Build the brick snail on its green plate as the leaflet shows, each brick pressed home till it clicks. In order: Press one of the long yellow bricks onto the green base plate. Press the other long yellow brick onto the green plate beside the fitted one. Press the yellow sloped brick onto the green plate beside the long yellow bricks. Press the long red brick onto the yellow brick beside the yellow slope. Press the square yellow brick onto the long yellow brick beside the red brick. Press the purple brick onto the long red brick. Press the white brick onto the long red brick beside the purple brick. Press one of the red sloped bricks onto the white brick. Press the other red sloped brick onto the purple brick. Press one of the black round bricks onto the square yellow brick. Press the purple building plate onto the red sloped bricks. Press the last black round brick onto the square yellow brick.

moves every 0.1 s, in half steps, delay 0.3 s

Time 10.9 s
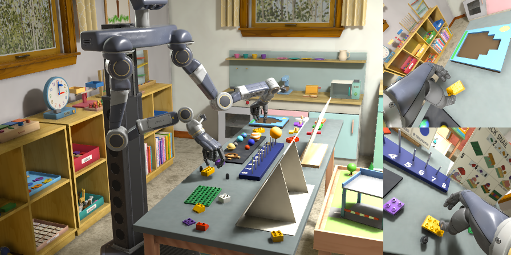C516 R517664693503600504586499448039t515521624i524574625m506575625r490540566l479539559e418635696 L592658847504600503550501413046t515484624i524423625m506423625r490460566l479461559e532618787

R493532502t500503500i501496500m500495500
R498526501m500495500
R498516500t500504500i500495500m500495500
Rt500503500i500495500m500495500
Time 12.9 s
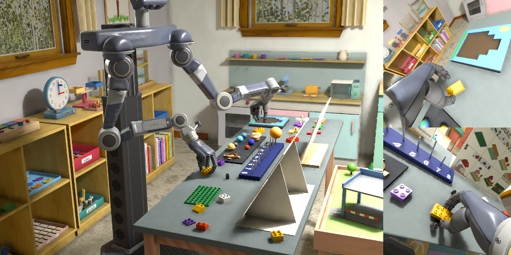C516 R512672695503600504585499447026t515525624i524567625m506567625r490541558l478541552e410633693 L592658847504600503550501413046t515484624i524423625m506423625r490460566l479461559e533618787

R519470430493494478500t502525492i499488496m500489496r499501499e481496495
R507476409495492476500r499501499e466492494
R493482400499490477500r500502499e462490497
R480486394500490482500
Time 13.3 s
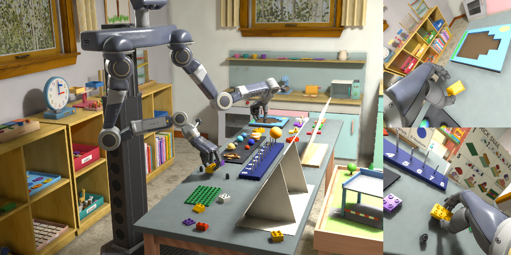C516 R517666689513599501585489449026t515526624i524567625m506567625r490542556l478542551e411633694 L592658847504600503550501413046t515484624i524423625m506423625r490460566l479461559e533618787

R470490396499490485500
R463492398501492488500
R460494400504492491500e494498492
R461494404506492493500e510504492
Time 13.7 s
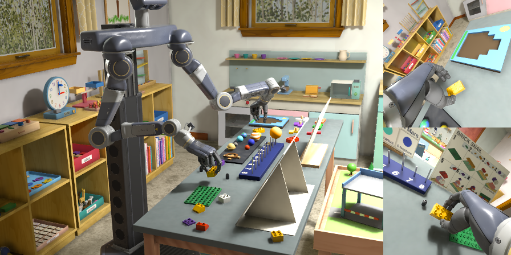C516 R515662666528596501586476455026t515526624i524566625m507567625r490543555l478542551e403632693 L592658846504600503550501413046t515484624i524423625m506423625r490460566l479461559e533618787

R466498420505492495500e523508497
R472500438504494499500e541512510
R473500448504496501500e551512512
R471506450506496501500e523504483
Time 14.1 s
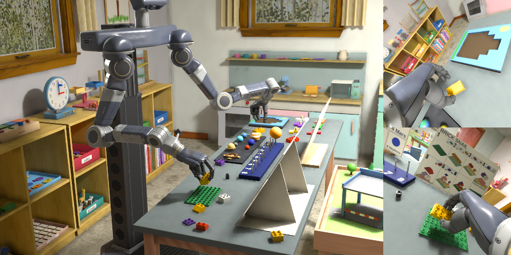C516 R508661647533594505587472459026t515526624i524566625m507567625r490543555l478542551e402631692 L592658847504600503550501413046t515484624i524423625m506423625r490460566l479461559e533618787

R470510445505496503500e481488436
R474510446505498505500t503524493i498489497
R480514454505498505500
R489518471505498505500
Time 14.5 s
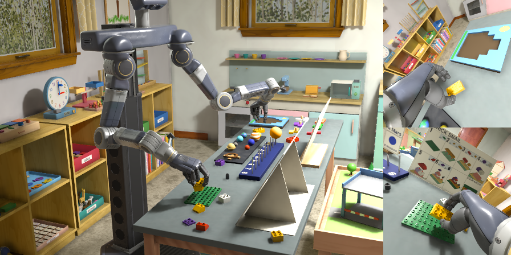C516 R501662633532594512589474462026t515526624i524566625m507567625r490543555l478542551e409633692 L592658847504600503550501413046t515484624i524423625m506423625r490460566l479461559e533618787

R493516486
R497512497500502502500t503522493
R498508501
R498506501
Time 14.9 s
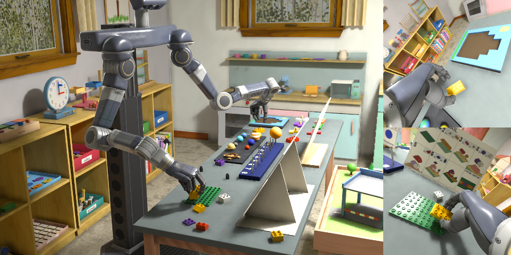C516 R498665625528595516591479463026t516526624i524567625m507567625r490543555l478542551e404629678 L592657846504600503550501413046t515484624i524423625m506423625r490460566l479461559e533618787

hold
hold
hold
Rt501521493i499490497m499490496
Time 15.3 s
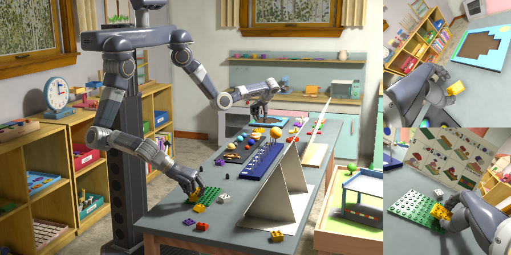C516 R498667625527595515590480462026t516526624i524567625m507567625r490543555l478542551e404629678 L592658846504600503550501413046t515484624i524423625m506423625r490460566l479461559e532618787

hold
hold
Rt502523493i498489497
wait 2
R504498499500496500500 L493508502500498500500t500497500i500502500m500502500
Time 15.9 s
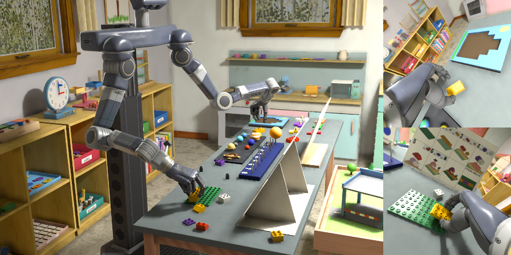C516 R498667625527595515590480462026t516526624i524567625m506567625r490543555l478542551e404629678 L592658846504600503550501413046t515484624i524423625m506423625r490460566l479461559e532618787

R509498498500492502500 L488520505500496500500t500492499i499504499m500504499r500500498l500500499
R506502499 L488536507500496500500t500497500i500502500m500502500r501500500l501500500
R502506500 L488546505498496500500t500501500i500499500m500499500l500500501
R500506502 L491546504498496500500m500499500r500500501l500500501
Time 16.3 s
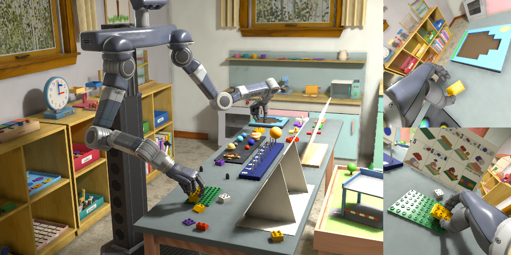C516 R498667625527595516591480463026t516526624i524567625m506567625r490543555l478542551e404629677 L591658847504600503550501414045t515483624i524423625m506423625r490460566l479461559e532618787

R501502502 L495538503500498500500t500497500i500504500m500504500
R501500502 L498524501i500511500m500510500
R503500503500500502500 L498514500t500495500i500507500m500506500
R505502503495500513500 Lt500496500i500505500m500505500
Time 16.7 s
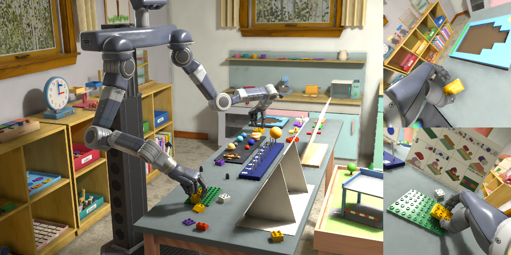C516 R499668625526595516592481466026t516526624i524567625m506567625r490543555l478542551e404628674 L589668848504600503553500415042t515481624i524424625m506424625r490460566l479461560e531619788

R509504506488500524500t502528490i499486496m499487495 Lt500501500i500501500m501500500
R509504506487500530500t503537484i498481493m499482492 Lt501486497i499508498m500507498r500500498l500500498
R509506504487500530500t504538483i497480493 Lt503470490i498515495m499514494r500500497
R504510501491500519500t504539483i497479493m499480492 Lt504462484i497519493m499518492r500500497l501500497
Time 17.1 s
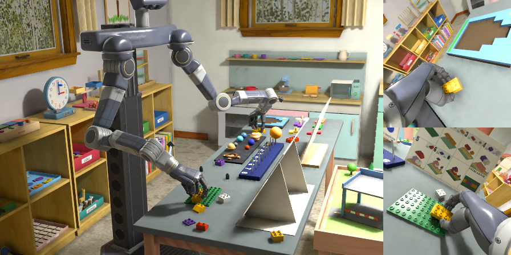C516 R500669625522597515593485466026t516526624i524567625m506567625r490543555l478542551e404628673 L589672848504600503553500415030t515477624i524432625m506432625r490460566l479461560e531619788

R500516502 Lt504466486i498517494m499516493r500500497
R498524501t504540482 Lt503467487i498518494m499517493r500500497l501499497
R496528501 Lt503469489i498517495m499516494r500500497
R496526499 Lt502472491i498515496m500514495r500500497l500500498
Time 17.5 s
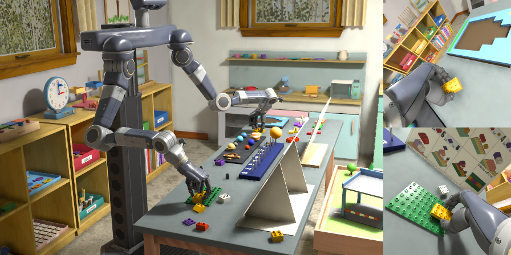C516 R502670626502600506594500467025t515526624i524566625m506566625r490543555l478542551e407625665 L589672848504600503553500415026t515474624i523434625m506434625r490460564l479461558e531619788

Lt502477493i499513497m500511496r500499497l500500498
Lt501481495i499510497m500509497l500499498
Lt501485496i499508498m500507498r500499498l500499498
R496524499t503531488i498484495m500485494 Lt500489497i499506498m500505498r500499498l500499498
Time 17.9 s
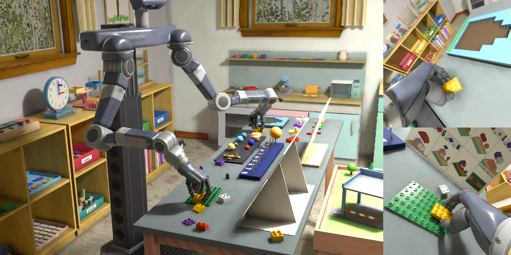C516 R502671626503600505594499467025t515526624i524566625m505566625r490543555l478542551e407625665 L589672848504600503553500415026t515475624i523434625m506434625r490460560l479460555e531619788

R496518499t501511498i499495499m500495499 L499490496t500488497
R496514499t500499500i500501500m500501500 L499476496t501483496i499508498m500508498r499499499l500499499
R496510501t500498500i500502500m500502500e504506509 L498454491502502500500t502478494i499511497m499510496r499499499
R496504501t500498500i500504500m500503500 L494434484505506503500t502475492i498512496m499512495
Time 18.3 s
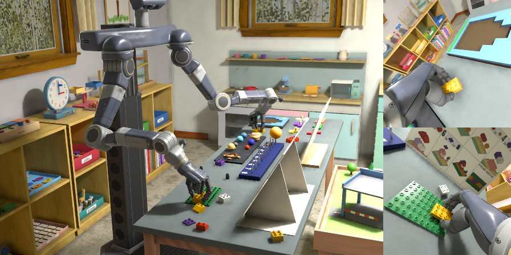C516 R502671626503600505594499467025t515526624i524566625m505566625r490543555l478542551e407625665 L589672848504600503553500415027t515476624i524434625m506434625r490459557l478459552e531619788

R496500501t500497500i500504500m500504500 L485422468509514504500i498513496m499513495r500499500
R496496501t500491500i500510500m500511500r500498504l501498502 L477420449511520505500t502476493m500512496r500499500
R496488501t500490500i500507500m501512500l500499503 L467432432512526503500
R492478500499502496500t500495500r500498507l501498506 L463448421512532503500
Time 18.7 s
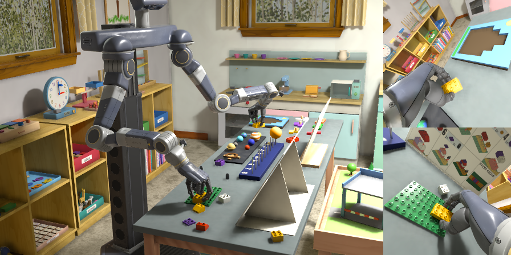C516 R502671626502600506594500467031t515523624i524569625m505568625r490543555l478542551e407626666 L588660845503600506550504414026t515475624i523434625m506434625r490458556l478458551e530620787

R480462499496504491500t500500501m501501500r500499504 L462464417512534503500t502477494i499511497m499511496
R467448502495506486500l500500502 L462474417510536500500t502479494m499510496
R452436505494510484500t500502500m500497500r500500502l500500502 L462482419506536499500i499510497
R437432503492514482500m500499501r500499503 L462486419504534499500t502481495i499510498m500509497
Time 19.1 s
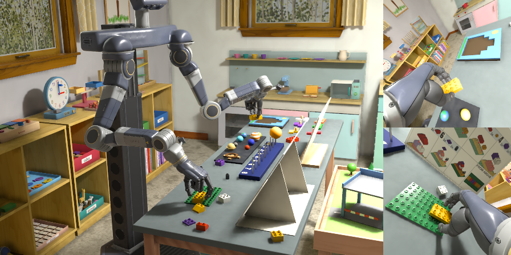C516 R501669625503600506594499466049t515514624i524577625m506580625r490541560l478540554e406626666 L583648832503599513533512406026t515475624i523435625m507434625r490457556l478458551e519627780

R432434502490516481500r500500502e470508581 L463492421504532499500t502482495i499509498
R431438504492518484500r500500502l500500501e461496569 L467494424504532499500
R425442505491518486500l500500501e448484562 L465496422504532499500t501483496m499508497
R415446504491520487500e434472560 L462498419502534499500t501484496
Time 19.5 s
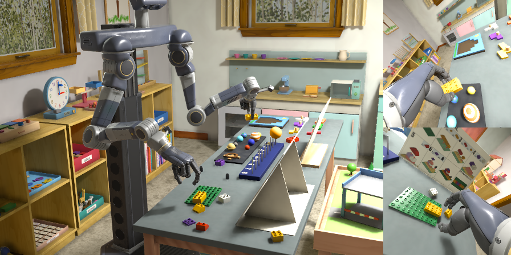C516 R490653626517598498589483458046t515516624i524577625m506578625r490540565l479539558e401629681 L573642812509598519504518402026t515476624i524434626m506434625r490457556l478458551e502633779

R408458505493522488500 L460500416500536498500
R410474505494522490500 L461502414500536498500i499508497
R419492505494520492500 L461504413499536498500
R429510504495518495500 L463504413499536498500i499508498
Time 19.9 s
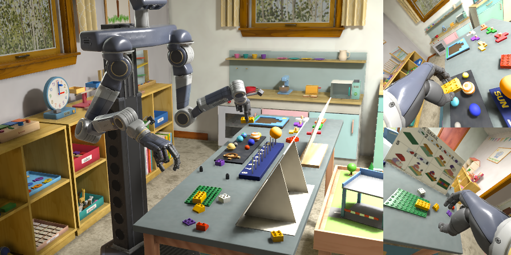C516 R473641626527595487579470447046t515517624i524577625m506578626r490540566l478539559e389626696 L566642794515597519479522405027t515476624i524434626m506434625r490457556l478458551e489635782

R444522503495514495500 L463506413499536498500t502482496i498509498
R461524501495510495500 L461508413496536499500t502480495i498510498m500509497
R473520500497508497500 L461508413496536499500
R483514502 L462508411496536499500t502481495i499510497
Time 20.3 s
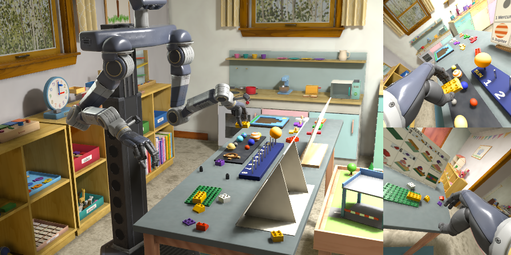C516 R457639626530593479570464438046t515517624i524577625m506578626r490540566l478539559e377616712 L558642776521597514456522413027t515476624i524434625m506434625r490457556l478458551e480635787

R489508502500502500500 L464510411496536501500t501483496
L464512411496536501500t501484496i499509497m500508497
L464512409496538501500t501484496i499508498
L463512407493538502500t501484496m500507497
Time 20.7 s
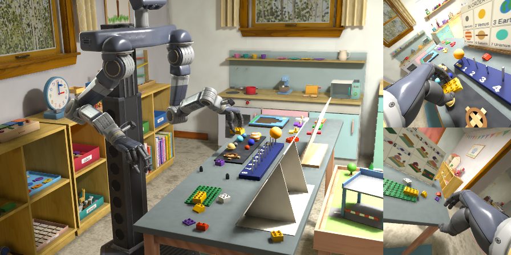C516 R451644627531592475565460435046t515517624i524577625m506578626r490540566l478539559e374610719 L549644753525597505432521430026t515476624i524434626m506434625r490457556l478458551e478634791

L463512407493536504500
L465512407495534505500
L465514407495534505500
L465514405495536505500
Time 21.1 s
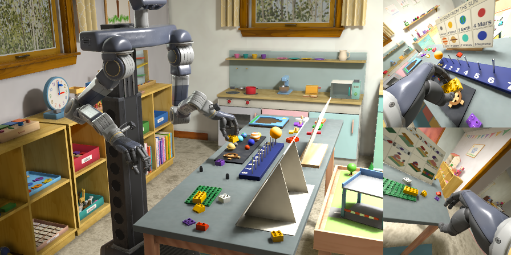C516 R450644626531592475565460435046t515517624i524577625m506578626r490540566l478539559e374610719 L540647732524597494414518452027t515476624i524434626m506434625r490457556l478458551e482634790

L465514405494536507500
L465514405494534509500
L467514406494532509500
L469516406496532509500
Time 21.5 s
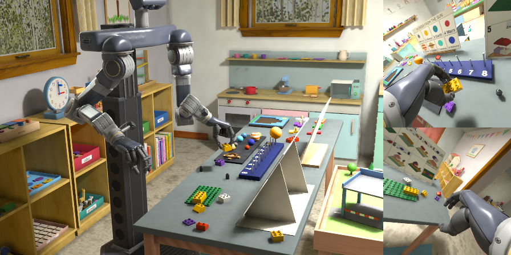C516 R450644626531592475565461435046t515517624i524577625m506578626r490540566l478539559e374610719 L532650710518597486404514476027t515476624i524434626m506434625r490457556l478458551e488635784

L469516406497532512500
L470516404497530512500
L472516405497528514500e532482442
L472518405497528514500e531478440
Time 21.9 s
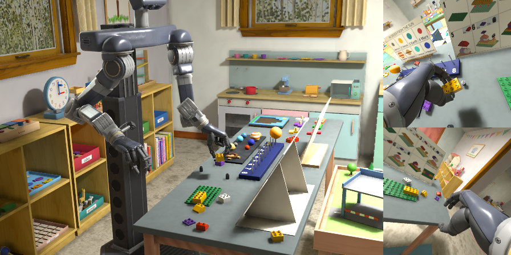C516 R450644626531592475565461435046t515517624i524577625m506578626r490540566l478539559e374610719 L524654688506598480400506500027t515476624i524434626m506434625r490457556l478458551e494634774

L475518406499526514500
L477518408500524516500
L481516417501518515500
L484516430501514513500
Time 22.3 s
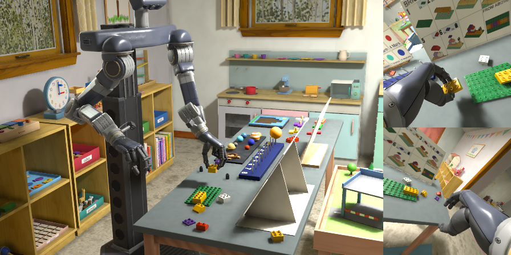C516 R450644626531592475565461435046t515517624i524577625m506578626r490540566l478539559e374610719 L517659666492598479402497522027t515476624i524434626m506434625r490457556l478458551e501630761

L489514444501510513500
L494514457502506511500
L496514474500504508500
L497512489
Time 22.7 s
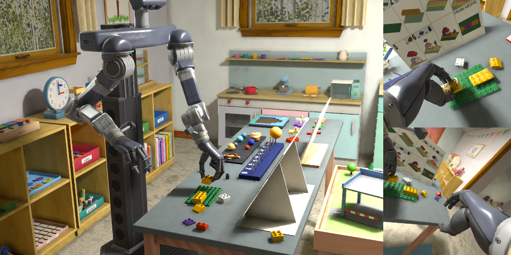C516 R450644626531592475565461435046t515517624i524577625m506578626r490540566l478539559e374610719 L512663649479596483407486534027t515476624i524434626m506434625r490457556l478458551e504623746

L501510496
L502506500
L500504502
hold
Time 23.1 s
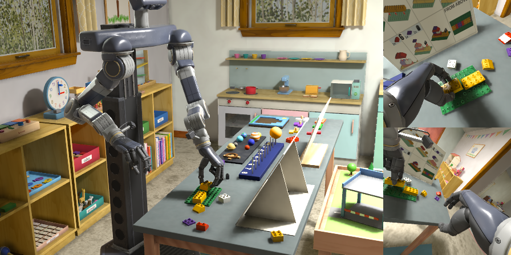C516 R450644626531592475565461435046t515517624i524577625m506578626r490540566l478539559e374610719 L510666643474595484409481537027t515476624i524434626m506434625r490457556l478458551e504619740

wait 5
R501498504 L501498504
R503498505 L502498507
hold
hold
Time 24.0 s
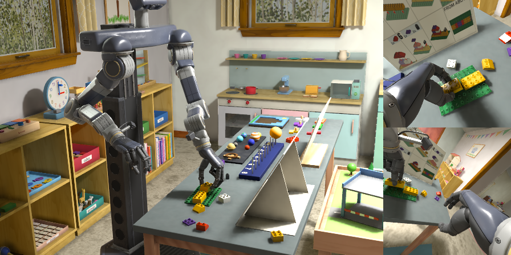C516 R450644626531592475565461435046t515517624i524577625m506578626r490540566l478539559e374610719 L511667643474595484409481537027t515476624i524434626m506434625r490457556l478458551e504619740

hold
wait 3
L496502501500496498500
L494506501502494499500
L494506499
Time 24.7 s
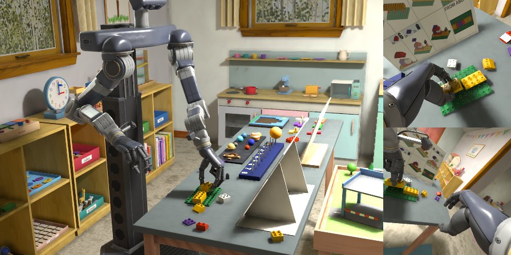C516 R451644627531592475565461435046t515517624i524577625m506578626r490540566l478539559e374610719 L511667643474595484409481537027t515476624i524434626m506434625r490457556l478458551e504619741

L494502499500498500500
L494498499
L496498501500500498500
L492502500505500487500
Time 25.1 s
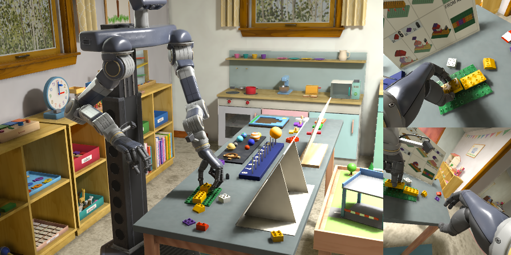C516 R451644627531592475565461435046t515517624i524577625m506578626r490540566l478539559e374610719 L510668643475596485408481534027t515476624i524434626m506434625r490457556l478458551e503618739

L488504497510500474500t502479494i499511497m499509497
L488504497514500468500t504467488i498517494m499515494r500500501l501501501
L490506498513500472500t505459482i497521492m499519492
L494510499508500483500r500500499
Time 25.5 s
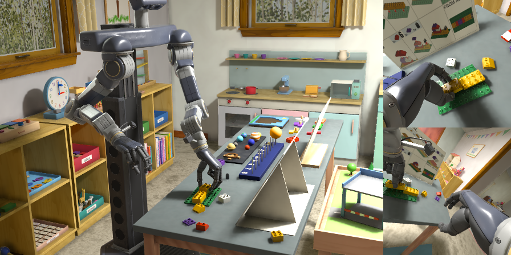C516 R451644627531592475565461435046t515517624i524577625m506578626r490540566l478539559e374610719 L509668643477596485407483533027t515476624i524434626m506434625r490457556l478458551e502617738

L498516501t505459482i497522492m499520492r500500499l500499499
L500522502
L501528504
L501526504
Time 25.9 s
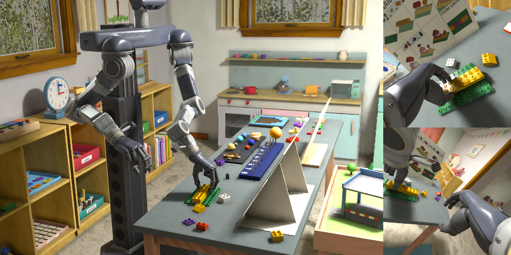C516 R451644627531592475565460435046t515517624i524577625m506578626r490540566l478539559e374610719 L508669642499600495405500532025t515475624i524435625m506434625r490457557l479459552e498613731

L499524504
hold
hold
L499518504t502478494i498511497m500510496
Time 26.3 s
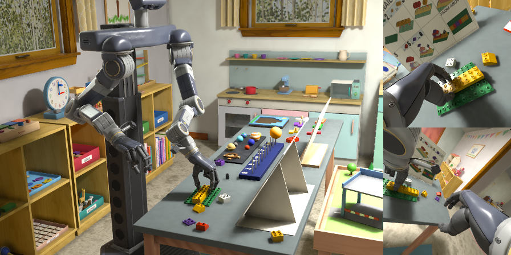C516 R451644627531592475565460435046t515517624i524577625m506578626r490540566l478539559e374610719 L508670642499600494405501532025t515475624i525436625m506435625r490457556l478458551e497612731

L500514502t501500500i500501500m500501500
L500510502t500501500i500499500m500499500
L499504504t500502500i500497500m500497500
L499500504500500500500t500502500i500496500m500496500
L499494504t500506500i500492500m500492500r500501502l500501501
L501484504t501507500i500490500m500491500r500501504l501503503
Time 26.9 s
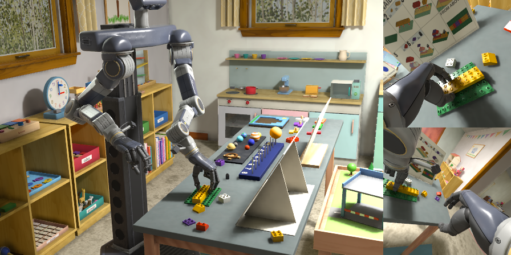C516 R451644627531592475565460435046t515517624i524577625m506578626r490540566l478539559e374610719 L508671642499600495405501532029t514478624i525435626m506434625r490457556l478458551e497612731

L504474507499500498500t501505500i499493500l500501504
L515460516496502491500t500501500r500501506l500501503
R501500502 L528448527494502484500l500499504
R508502500500500502500 L545440542493502478500t500499500r500501505l501501504
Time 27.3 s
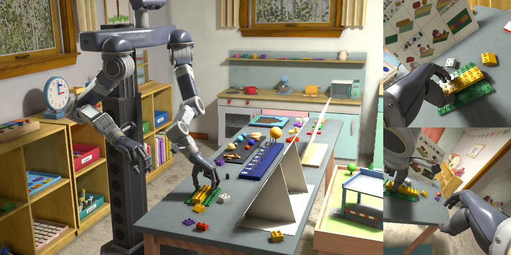C516 R451644626531592475565461435046t515517624i524577625m506578626r490540566l478539559e374610719 L508670642499600495405501532039t514482624i525428626m506427625r490458557l478459551e498613731

R519506496503500503500 L560440551494502474500r500500502e537528552
R539512491507502506500 L568444558493502476500r500500502l501501502
R559520485510502511500 L572446559493502478500
R577524486513504515500 L572448559494502482500l500500501
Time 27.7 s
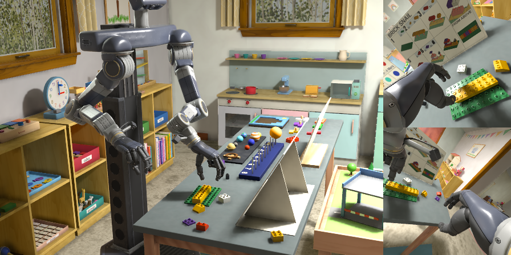C516 R451644626530592475565461435046t515517624i524577625m506578626r490540566l478539559e375611719 L515658647510599491407513533046t515484624i524423626m506423625r490459564l478460557e502618738

R592528485516504520500 L567450555496502485500
R599528483518504521500 L559454547497502487500
R598528478518506521500 L548458540498502489500
R593526473514504518500 L538464532498502491500
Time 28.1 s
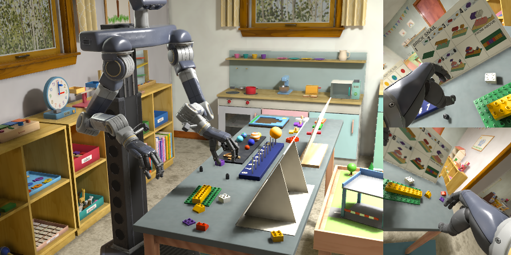C516 R464649623523596482566471431046t515517624i524577625m506578626r490540566l478539559e390625711 L531646659526595485411530534046t515484624i524423626m506423625r490459566l479461559e509624752

R586522469511502513500 L529472525498500493500
R572518468508502508500 L518482519499500496500
R557516468505502505500 L510490511499500498500
R541518473503500505500 L503494505499500498500
